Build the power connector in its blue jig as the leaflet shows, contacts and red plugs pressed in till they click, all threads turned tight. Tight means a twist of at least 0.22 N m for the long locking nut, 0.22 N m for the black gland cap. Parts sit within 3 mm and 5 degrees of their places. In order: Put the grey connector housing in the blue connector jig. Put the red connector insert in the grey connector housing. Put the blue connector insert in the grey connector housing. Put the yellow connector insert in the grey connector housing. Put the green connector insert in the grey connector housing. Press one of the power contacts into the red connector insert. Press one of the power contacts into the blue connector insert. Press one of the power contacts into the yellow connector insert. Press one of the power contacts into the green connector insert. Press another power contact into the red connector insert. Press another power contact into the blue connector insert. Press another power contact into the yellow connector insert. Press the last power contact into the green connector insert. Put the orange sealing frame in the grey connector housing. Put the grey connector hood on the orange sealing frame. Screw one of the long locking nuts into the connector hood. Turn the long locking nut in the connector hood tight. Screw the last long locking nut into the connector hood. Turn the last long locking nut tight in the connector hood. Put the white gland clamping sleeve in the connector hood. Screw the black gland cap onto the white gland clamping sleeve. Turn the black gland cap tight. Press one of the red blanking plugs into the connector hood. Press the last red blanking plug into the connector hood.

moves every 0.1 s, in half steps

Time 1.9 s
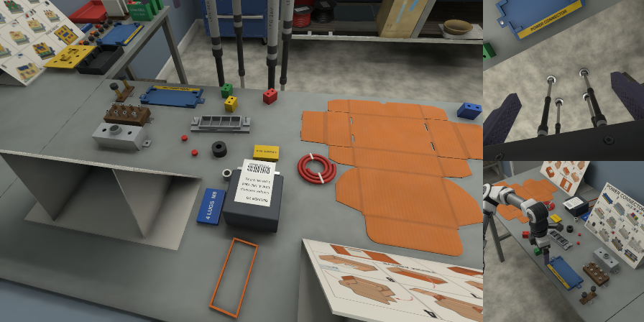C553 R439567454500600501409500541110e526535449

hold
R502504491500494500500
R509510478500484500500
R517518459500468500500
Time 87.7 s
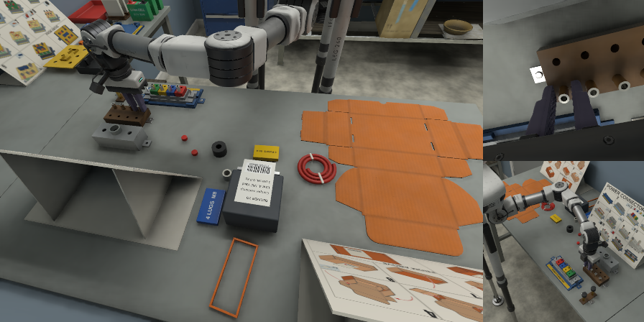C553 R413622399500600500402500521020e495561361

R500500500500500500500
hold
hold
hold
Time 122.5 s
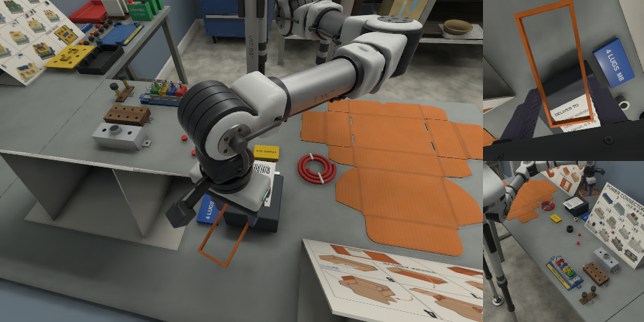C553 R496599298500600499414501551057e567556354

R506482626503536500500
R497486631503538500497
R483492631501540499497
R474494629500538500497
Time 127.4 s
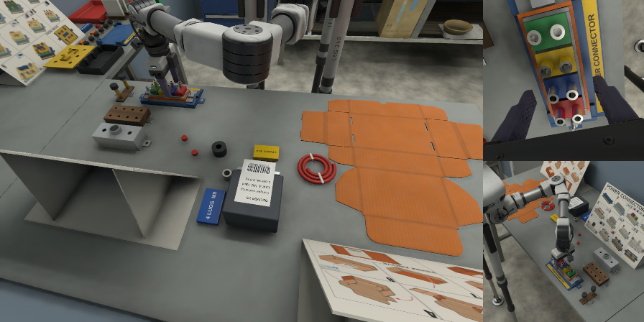C553 R438616419500600500519500598070e504556358

R492416491500484500500
R486430485500472500500
R477456477500456500500
R469480472500442500500
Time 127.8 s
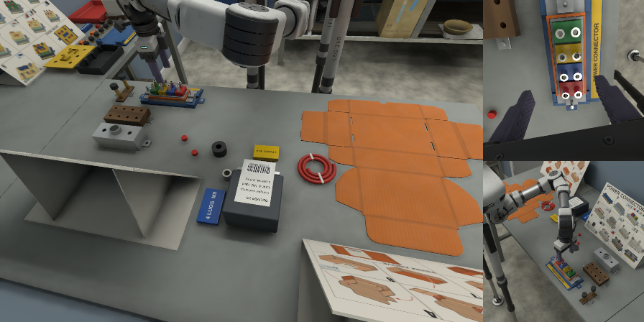C553 R435602416500600500501500600074e505549359

R461494466500426500500
R456500459500414500500
R452502455500406500500
R450500453500404500500
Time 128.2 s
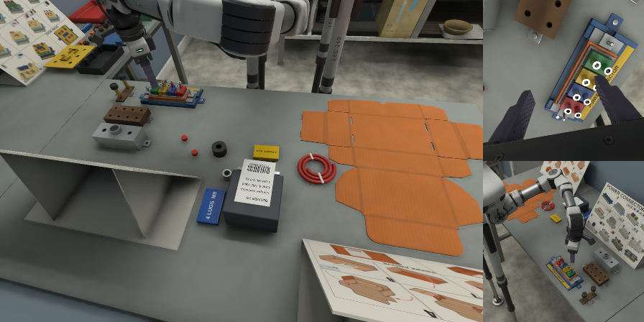C553 R427601408500600500446500584074e504545361

R450500453500404500500
R450500453500404500500
R450500453500402500500e479508508
R450500453500402500500e475518507
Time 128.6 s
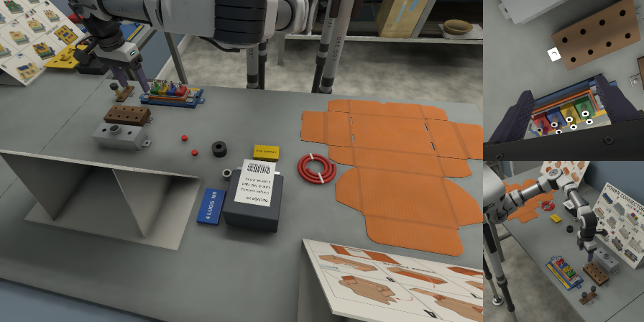C553 R417601398500600500405500531074e500544363

R450504453500404500500
R450502453499404501500
R449500455499404501500
R450500453500404500500
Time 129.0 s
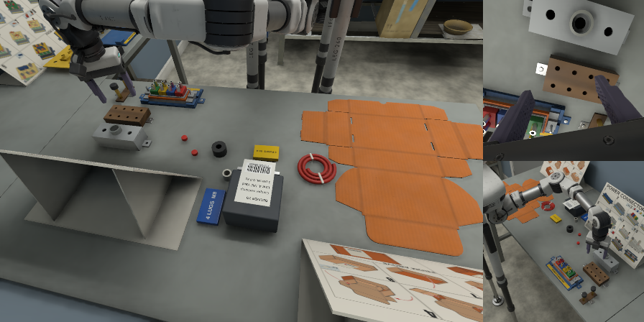C553 R407601388500600500407500464074e495545366

R450502453499404499500
R452500455499404499500
R455500457499410501500
R459502461499420501500
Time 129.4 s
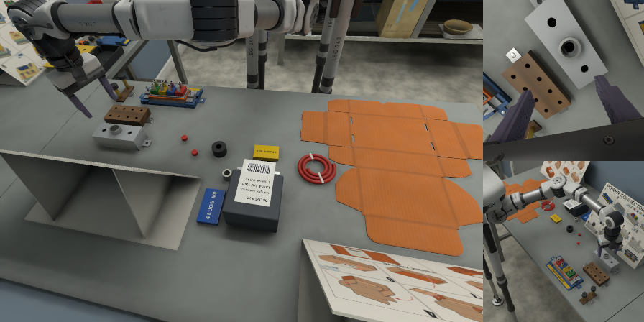C553 R397601379500600500449501414074e487545371

R468504469500440500500
R478504480500458500500
R488512489499476501500
R496520496499490501500
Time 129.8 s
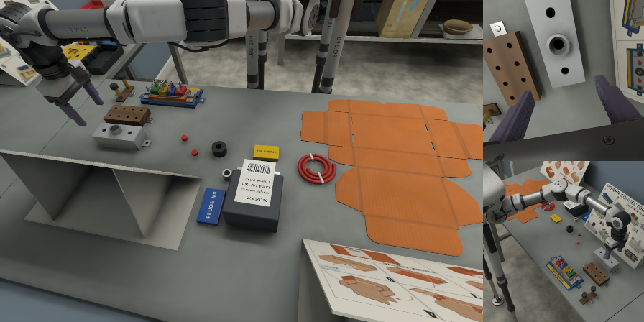C553 R393602374500600500480500402074e483547374

R499518499
hold
hold
hold
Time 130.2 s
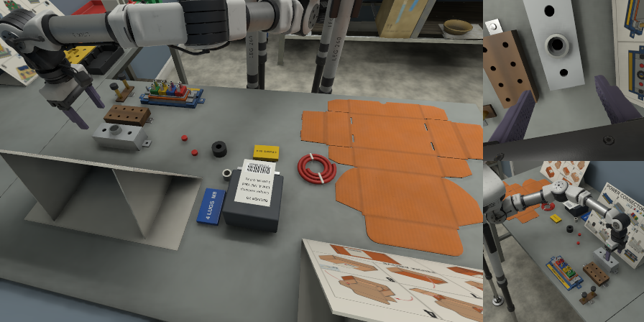C553 R392605374500600500481500402074e483548374

R514506496
R531514492
R545520489
R547524489499502499500
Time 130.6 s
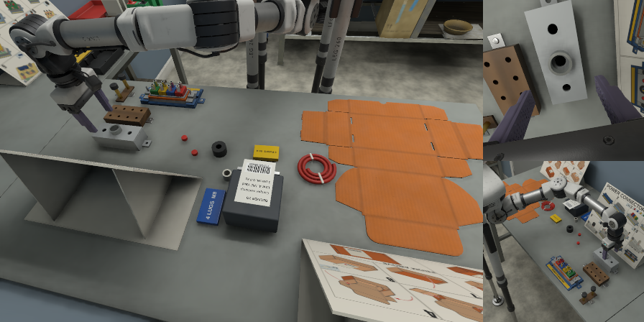C553 R399608372500600500481500402074e488547370

R538534491
R524542494
R511548496
R503550500
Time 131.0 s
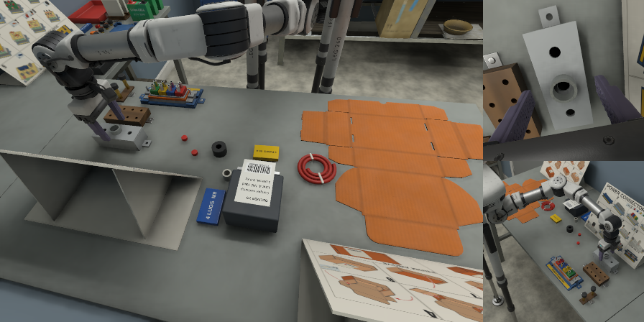C553 R403616371500600499480499402074e493549365

R500544500
R499534501
R500518500
hold
